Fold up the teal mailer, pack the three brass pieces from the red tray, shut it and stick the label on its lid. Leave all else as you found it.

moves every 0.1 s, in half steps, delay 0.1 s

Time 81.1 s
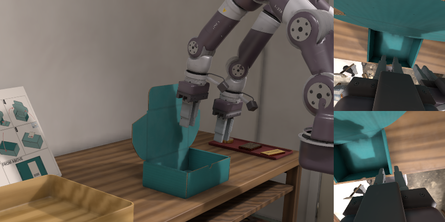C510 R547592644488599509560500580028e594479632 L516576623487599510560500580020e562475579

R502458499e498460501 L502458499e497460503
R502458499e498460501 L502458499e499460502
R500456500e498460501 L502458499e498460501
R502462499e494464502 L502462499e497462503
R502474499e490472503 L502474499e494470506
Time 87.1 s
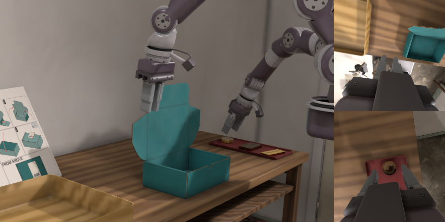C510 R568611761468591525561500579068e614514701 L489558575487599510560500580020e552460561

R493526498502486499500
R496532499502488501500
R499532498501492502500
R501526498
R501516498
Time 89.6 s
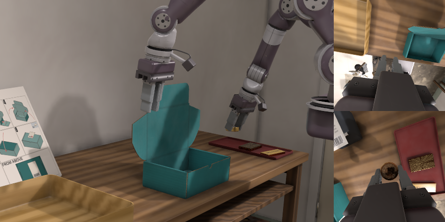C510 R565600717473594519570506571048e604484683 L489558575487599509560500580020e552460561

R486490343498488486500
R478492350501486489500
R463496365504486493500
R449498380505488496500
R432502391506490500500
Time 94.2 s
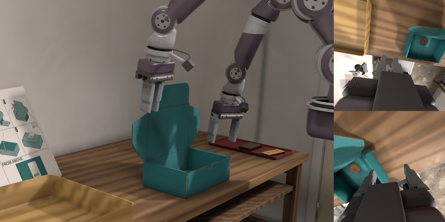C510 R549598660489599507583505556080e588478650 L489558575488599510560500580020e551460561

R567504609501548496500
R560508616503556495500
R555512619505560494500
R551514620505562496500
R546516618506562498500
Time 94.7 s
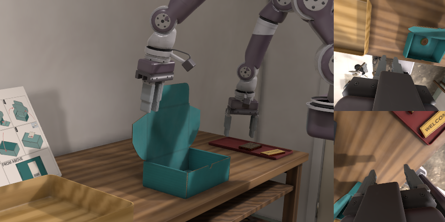C510 R569600693498600509600502508080e596480670 L489558575488599510560500580020e551460561

R542518613506556498500
R540518603506548498500
R538518591506542498500
R535518581504536499500
R533522574504528499500
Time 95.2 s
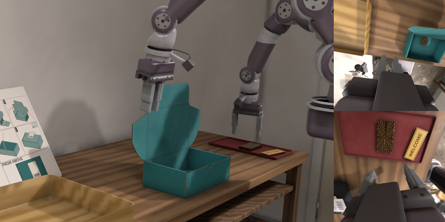C510 R579605719504599512593500463080e603490686 L489558575487599510560500580020e552460561

R530524566504524499500
R528524558504522499500
R523520549502518499500
R516512533502512499500
R508504514
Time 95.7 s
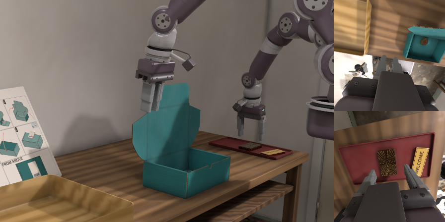C510 R587612739509599512580500440080e608502695 L489558575487599510560500580020e552460561

hold
hold
hold
hold
R499518498
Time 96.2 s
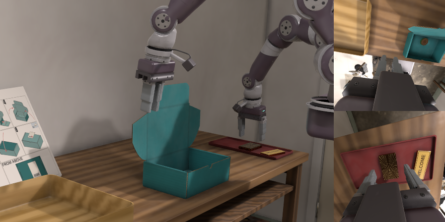C510 R588612741510599513578500438080e609503696 L489558575487599510560500580020e552460561

R497536497
R499538496
R501530498
R502522499
R502514499500500500460
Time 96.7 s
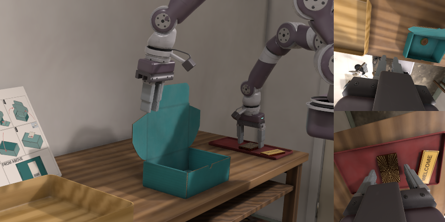C510 R587620740510599512578500438080e608510696 L489558575487599510560500580020e552460561

R500506500500500500460
R501500498500500500460
R501500498
hold
R500500500501500502460
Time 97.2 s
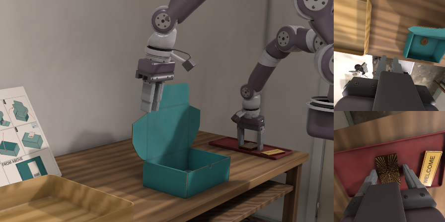C510 R588622740510599512578499438059e608512697 L489558575487599510560500580020e551460561

R500496500501500502490
R500480500500500500490
R501460498500500500490
R500448492500496500500
R494444481500492500500
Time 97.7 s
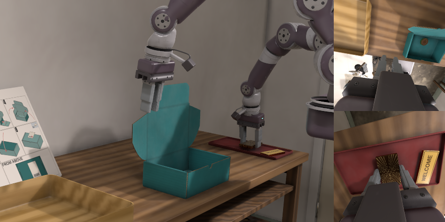C510 R587619740510599512578500438055e608508696 L489558575488599509560500580020e552460561

R480448448498478501500
R465454412496460501500
R455458384496448499500
R450462371494442500500
R450470371494442502500
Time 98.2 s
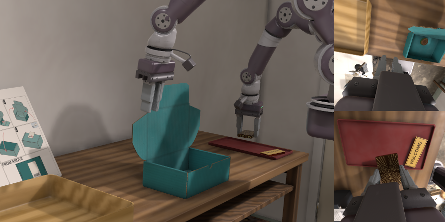C510 R580606723505599513593500463055e603491686 L489558575487599509560500580020e552460561

R453476380494444502500
R457480386492442502500
R459484385492440500500
R457486386494440500500
R454488389494444502500
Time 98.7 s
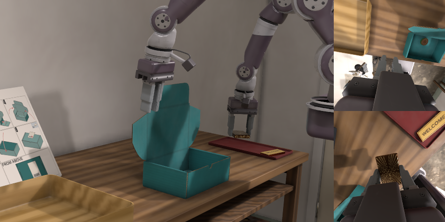C510 R567599690498600509598500518055e595480668 L489558575488599510560500580020e552460561

R450492396495454504500
R444496404497462503500
R436498406499468502500
R432500408501474502500
R430502408501478502500
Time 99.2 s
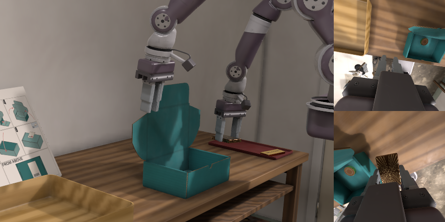C510 R553598665494600505584502554055e588479650 L489558575487599510560500580020e552460561

R428502407501480504500
R428502407504480505500
R431504410503482503500
R432502414503484503500
R436502419503486503500
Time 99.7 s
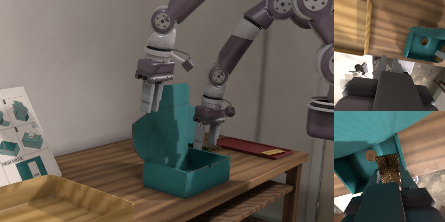C510 R534598640492599507572501570055e581487633 L489558575487599510560500580020e552460561

R443502428504488505500
R449504434504488505500
R456502444501490504500
R466500456501492502500
R482498474
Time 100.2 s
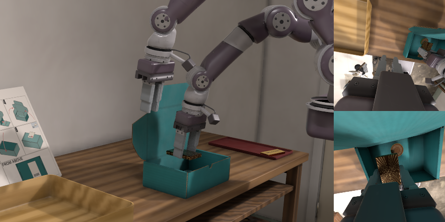C510 R517600620489599510563500578055e577499621 L489558575487599510560500580020e552460561

R496498493
hold
R502498501
hold
hold
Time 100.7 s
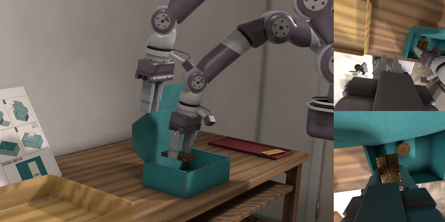C510 R513600616488599509561500580055e576502619 L489558575487599510560500580020e552460561

R503546503
R504590505
R504592505501500502500
R503570503
R502548501
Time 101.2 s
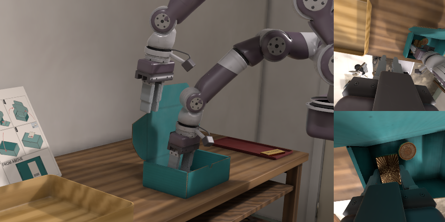C510 R513617616488599510561500580055e574515619 L489558575488599510560500580020e552460561

R502530501
R502514501
R504504501500500500510
R502500501501500502509
R502496501
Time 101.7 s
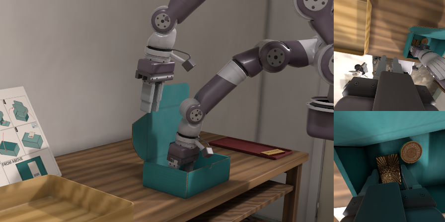C510 R513623616488599510561500580065e574523619 L489558575487599510560500580020e552460561

R502478499
R504454499
R506424500
R509406502
R515418508499500498500
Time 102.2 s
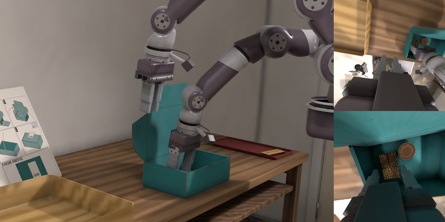C510 R513611616486599510560500580064e575512619 L489558575488599510560500580020e552460561

R522442516499502498497
R534466536498506499500
R547480559497510497497
R562486581497516497500
R575490596495520497500
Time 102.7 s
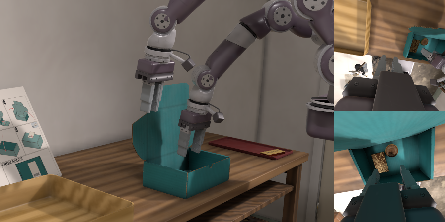C510 R522599626488599508565501576060e578494624 L489558575488599510560500580020e551460561

R585492608493524496500
R592492616494526495497
R595494620494528495500e525462582 Le498504501
R594496618497530497500e527470584
R588498611499534496500e529480577
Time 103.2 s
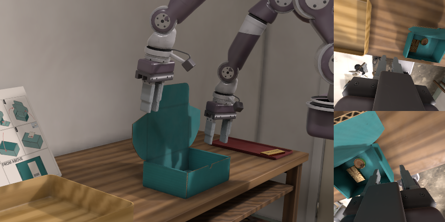C510 R546597656492600504581504558057e585481644 L489558575488599510560500580020e552460561

R583500602499536496500
R582504598501546496500
R583508596503560495500
R585512595505572496500
R587516593507578496500
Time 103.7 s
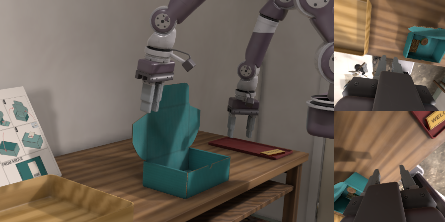C510 R569598683497600506599502516057e595477664 L489558575488599510560500580020e551460561

R584518592507580496500
R579518589507578496500
R575520582507570496500
R571522577507560496500
R568526573505550496500
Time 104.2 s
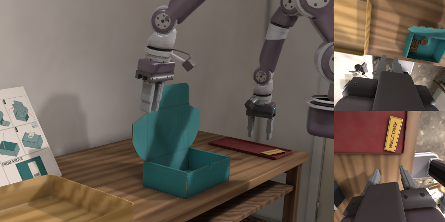C510 R591604707507599510586500448057e605482680 L489558575488599510560500580020e551460561

R563530569506544498500
R554532561504536499500
R544528547504526499500
R525516528504516499500
hold
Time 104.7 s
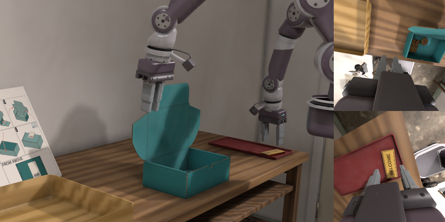C510 R605612722511599510563500423057e614491692 L489558575487599510560500580020e551460561

hold
hold
hold
hold
R504518499499502498500
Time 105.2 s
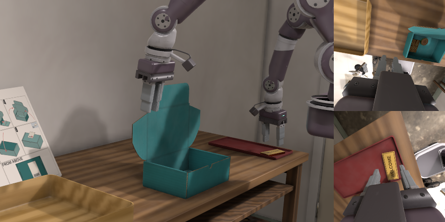C510 R605612723512599510562501422057e614492692 L489558575487599510560500580020e552460561

R503536497498504499500
R501538498
R502530499
R502522499
R502514499502500499487
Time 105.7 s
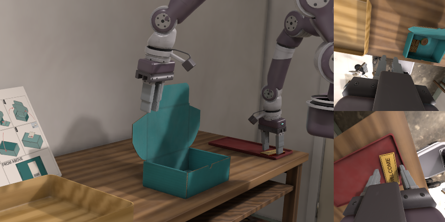C510 R605621723513599509561499421057e613499694 L489558575487599510560500580020e551460561

R505506494
R504500493501500502460
R505500494501500502460
R503496497500500500490
R503480497500500500490
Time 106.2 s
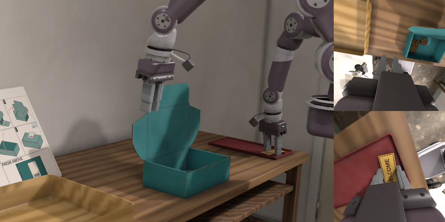C510 R606622722512599510561500421040e613501694 L489558575487599510560500580020e552460561

R501458498500500500490
R496446493500496500500
R487442483498488501500
R460444458498468501500
R433450430496446501500
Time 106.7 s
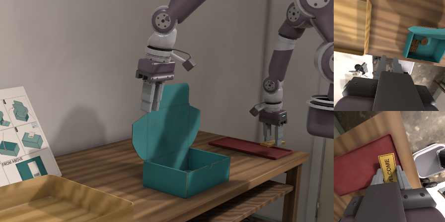C510 R603611719511599510567500426040e613491691 L490558575487599509560500580020e552460561

R416456408494432502500
R407462399495424504500
R411470399495424504500
R419476405492428502500
R420480409492426502500
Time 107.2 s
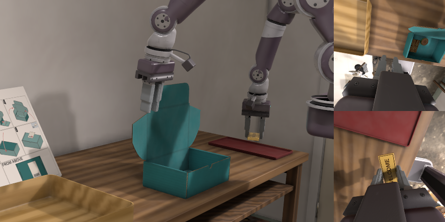C510 R580601694503599511599499483040e601480673 L489558575488599510560500580020e552460561

R421482411493424504500
R421486411495428504500
R421488411495432504500
R426492414497444503500
R429498417501456504500
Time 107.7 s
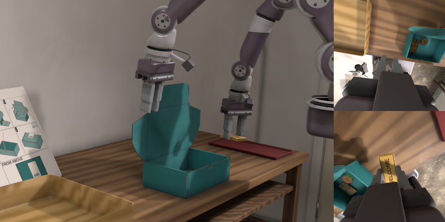C510 R558597670496600505588502548040e592478657 L489558575487599510560500580020e552460561

R429502417504464505500
R430502415504468505500
R433504418506470505500
R440504426506474506500
R450504438506478505500
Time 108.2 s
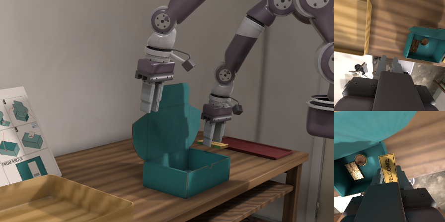C510 R538599648491599508568501573040e584483641 L489558575487599510560500580020e552460561

R460502451505482503500
R479500473
hold
hold
R502496501501500502500
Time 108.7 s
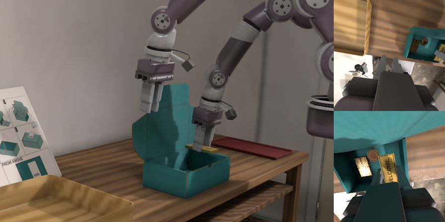C510 R531600640488599509561500580040e581488633 L489558575488599510560500580020e552460561

hold
hold
hold
hold
R504496501
R505496503
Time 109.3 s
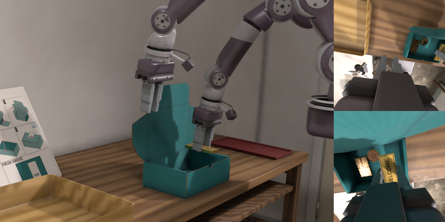C510 R531600640488599510561500580040e581487633 L489558575488599510560500580020e552460561

hold
hold
hold
R501546498
R501592498
R501592498
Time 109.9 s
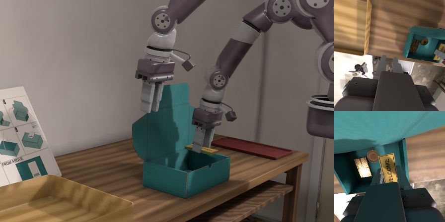C510 R531604640488599510561500580040e580491633 L489558575487599510560500580020e552460561

R499568498
R502546499
R504528501
R504512501
R502504499498500501510
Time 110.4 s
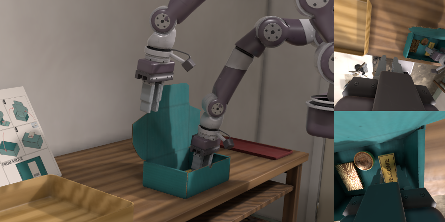C510 R531622639488599510561500580040e576506633 L489558575487599510560500580020e552460561

R502500499498500501508 L503500503500504500500
R502496499 L503504510498514501506
R504478501 L506512525495536504500
R504456501 L511522543492562509505
R506432500 L511528557489584512500
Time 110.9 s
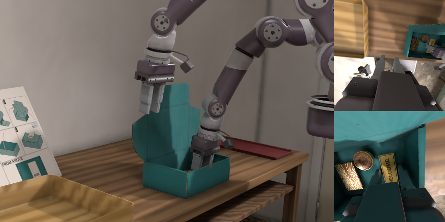C510 R531621639488599509561500580048e576505633 L489560578488599509571502570026e551461562

R509414502500498500500 L507528565487596512504
R516406512502494499500 L499526565489598512500
R528406523503486497503 L489520562493594512500
R549412546505466496500 L470512559500590513500
R566418566508444493494 L453502558505582511500
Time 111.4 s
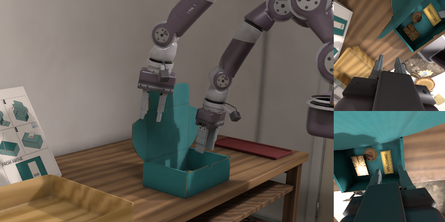C510 R534598642487599509556500583051e583485635 L489568595486598511598515490034e548466571

R554418567510430493500 L451498551507566510500
R531416562512422492492 L457498538509548508500
R510418560516414491500 L475496520507524504500
R493424559518408490497 L494496506502506501500
R471448555518408497500
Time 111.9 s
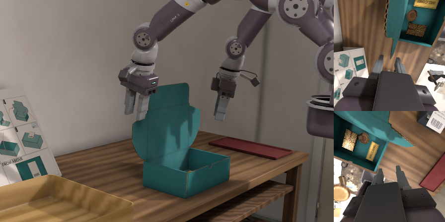C510 R545576659486599510491489599037e597465643 L478569606488597522577523441034e540475574

R453476552513412502500 L502496499
R439492548510422505500
R438496544507436510500
R462498526502462508500
R488498510
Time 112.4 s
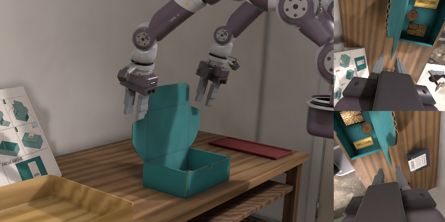C510 R531569672477597506426478563034e595468651 L478569607488597522577523441034e540475574

hold
R504498499501500502500
hold
hold
hold
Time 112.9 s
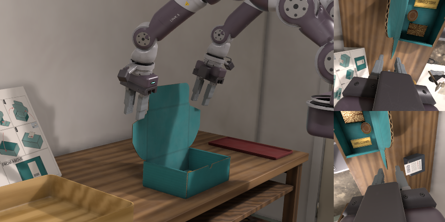C510 R530569673475597505422477559034e595469652 L478568606488597522578523441034e540475574

hold
hold
L504496501
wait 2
L502498499
hold
R503510497496500495494 L504510501496500495494
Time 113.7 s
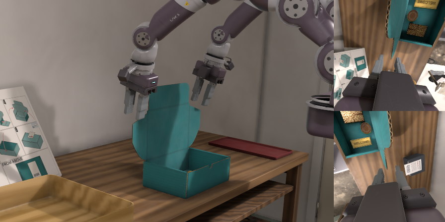C510 R529569673475597505422477559034e595469652 L478568607488597522578523441034e540475574

R504534493490502486500 L507534502490500486500
R503548491486502481486 L509548502486500481489
R503544491487502483500 L512546498486500481500
R510528491492500488494 L513528496492500488494
R514510492499500496500 L515510493498500499500
